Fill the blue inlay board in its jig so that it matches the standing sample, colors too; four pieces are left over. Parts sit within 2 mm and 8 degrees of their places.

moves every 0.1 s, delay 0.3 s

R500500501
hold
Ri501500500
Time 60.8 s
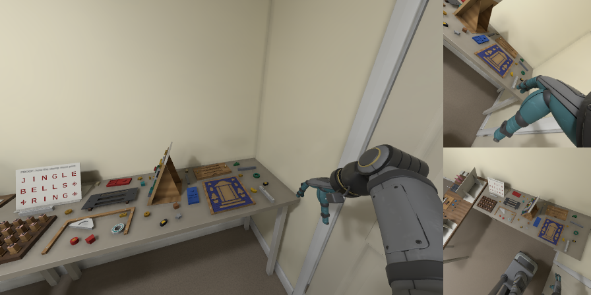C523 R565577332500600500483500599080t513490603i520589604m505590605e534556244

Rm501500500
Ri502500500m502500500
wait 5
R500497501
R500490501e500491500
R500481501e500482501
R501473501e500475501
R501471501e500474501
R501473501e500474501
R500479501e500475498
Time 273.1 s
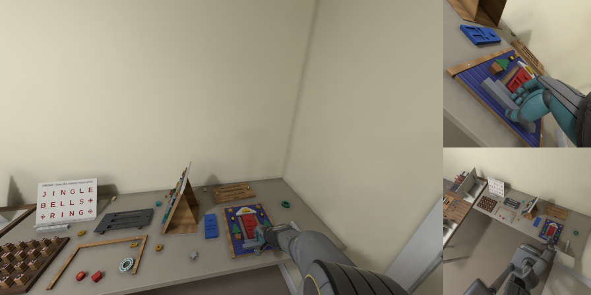C523 R540649355499600504482496598020t513523604i520556606m505555605e536553268

R465481499499497500500m501501500
R450491499499496500500
R434497498499494500500
R424499497499493500500
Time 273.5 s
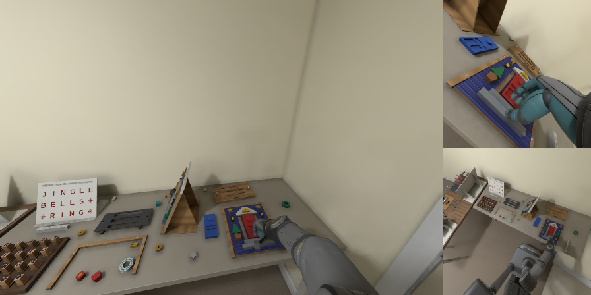C523 R537640355499600504481496598020t513523604i520556606m505556605e535553262

R419500496499492500500
R417501495499491500500
R416500495499490501500
R416500495499490501500
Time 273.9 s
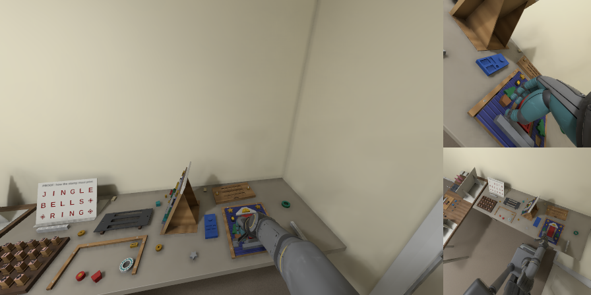C523 R513637354499600503474497596020t513523604i520556606m506556605e531553260

R416500495499489501500
R416500495499490501500
R416499497500492501500
R416499499500495501500
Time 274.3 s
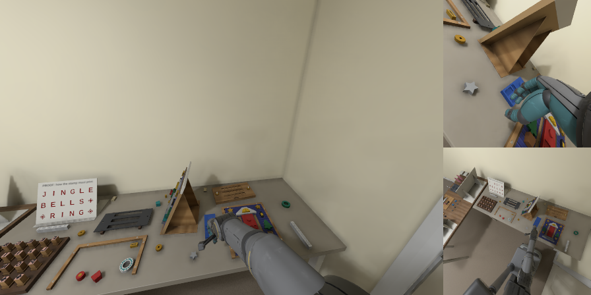C523 R488638352500600501464499593020t513523604i520556606m506556605e529553265

R416500502
R417501505500503500500
R418501509500508500500e449539547
R419502511500512500500e440547537
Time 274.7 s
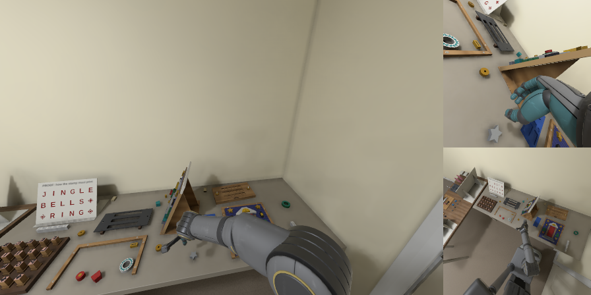C523 R455637350500600500454500589020t513523604i520556606m506556605e527558289

R426505512500513500500
R435509512500514500500
R452515510501511500500
R467520507501509500500
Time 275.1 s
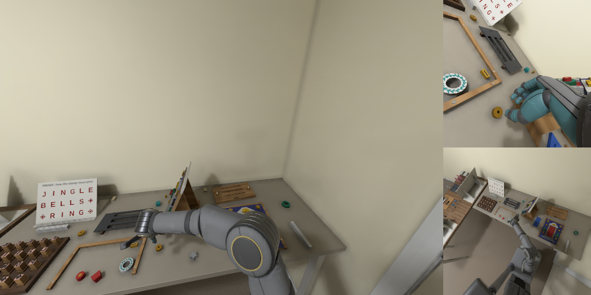C523 R427637352500600500462500593020t513523604i520556606m506556605e508573303

R483516504
R493509502
hold
hold
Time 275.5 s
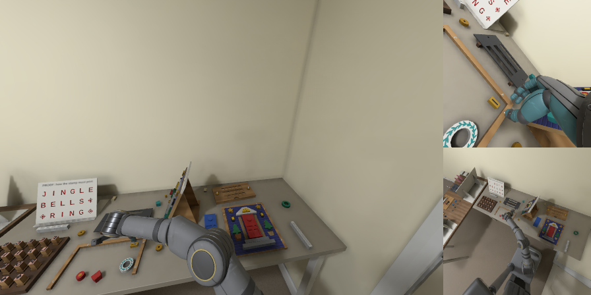C523 R410642356501600499475501597020t513523604i520556606m506556605e492588304

hold
hold
hold
hold
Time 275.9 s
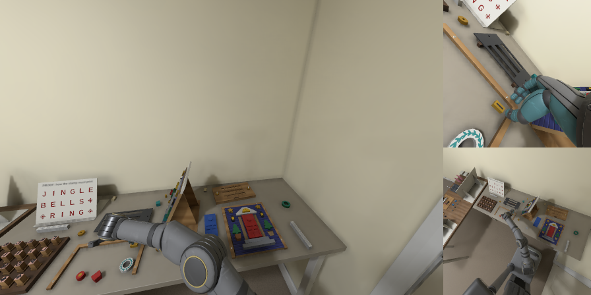C523 R409644356500600500476500597020t513523604i520556606m506556605e491589304

R502500500
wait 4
R496507500
R492514500
R492520499
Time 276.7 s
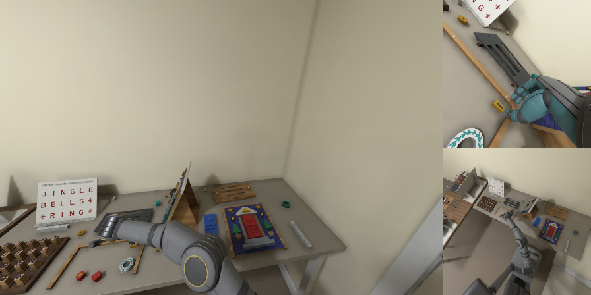C523 R409644356500600500476500597020t513523604i520556606m506556605e492588304

R496520500
R500517500
R501513500t500502500i500496500m500497500
R501508500t500504500i500494500m500495500
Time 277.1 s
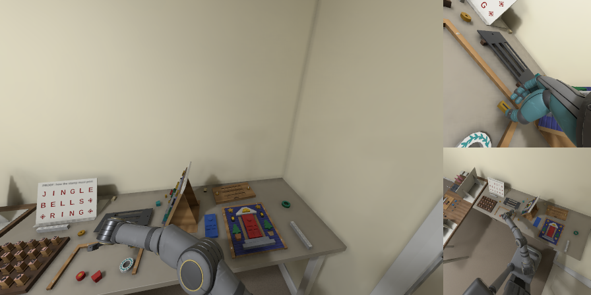C523 R407650356501600500476500597020t513523604i520556606m506556605e489592303

Rt500504500i500494500m500495500
Rt500504500i500495500m500495500
R501500500t500504500m500496500
Rt500502499i500497499m500498499
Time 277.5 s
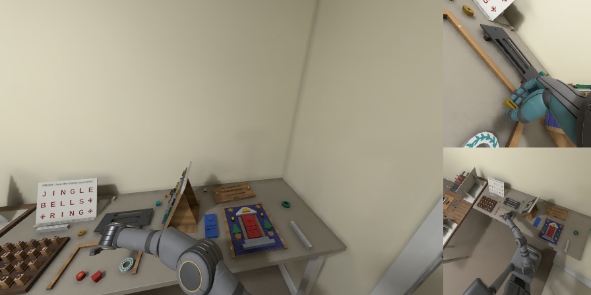C523 R407653356501600500476500597014t513525604i520552606m506553605e489593304

Rt501509497i499494498m499496498
Rt501515494i499492496m499494496
Rt502517494i499492497m499493497
hold
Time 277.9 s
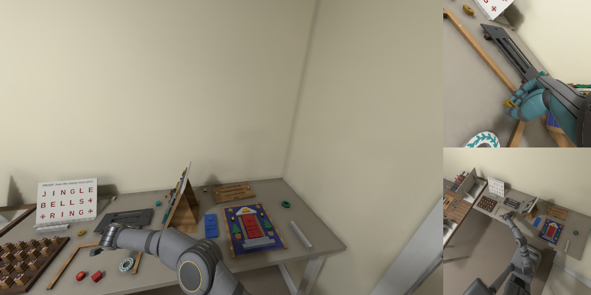C523 R407654355500600500476500597009t513527604i520548605m506550605e489593304

R501497500t502516494i498491497m500493497
R501486500
R502472500
R509462499
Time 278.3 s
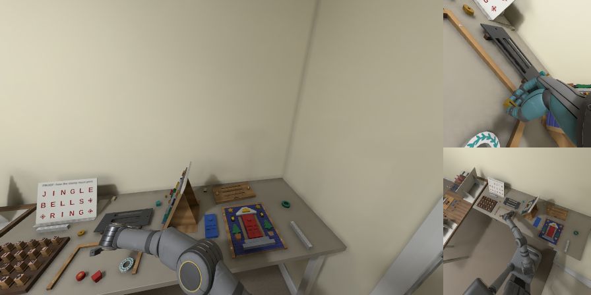C523 R407654355500600500476500597007t513529604i520548605m505549605e489593304

R519461497
R535468494499501501500e536459502
R550478491
R566488489498501502500t502514495
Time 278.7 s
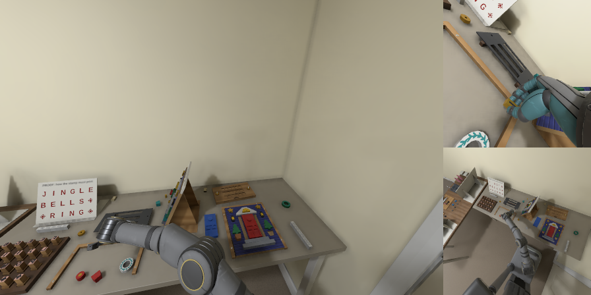C523 R408645355500600500476500597007t513529604i520548605m506549605e490590303

R576495488498501501500
R582499489497502501500
R584501491497502501500
R585501495497502501500
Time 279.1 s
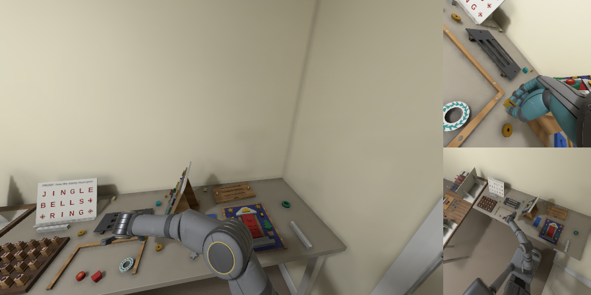C523 R429637352498600499476500597007t513529604i520548605m506549605e510570300

R585500499497502501500
R584500504
R584500509497501501500
R583500515497501501500
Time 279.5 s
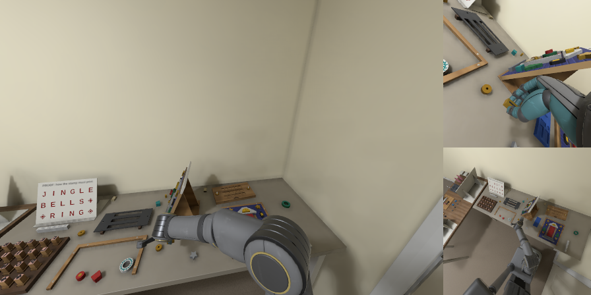C523 R457637349496600497478502598007t513529604i520548605m506549605e526557285

R582500520497502501500
R580499525498502501500t501513496i498492497m499494498
R579500528498502501500
R577499532498501501500
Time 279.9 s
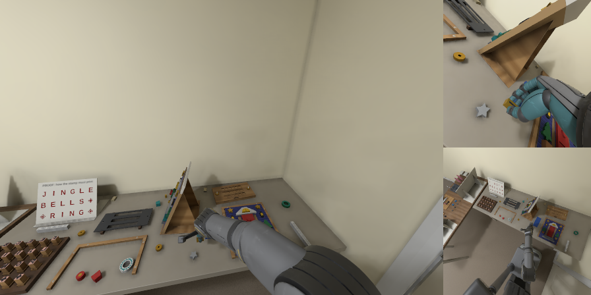C523 R483638353494600494480505598007t513529604i520548605m506549605e530553273

R575500534498501501500
R569500533m500495497
R561500530499501501500t501512496i499493497
R548500524t501511496
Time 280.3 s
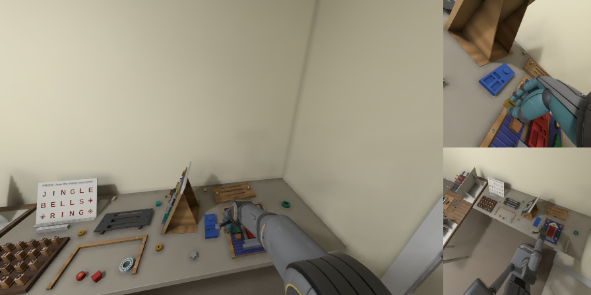C523 R513637364492599491482507598007t513529604i520548605m505549605e534554274

R535501519m500496498
R522505512t502513495i499492497m500495498
R513511508500500500500t502516494i498491497m500494497
R507517504m500493497
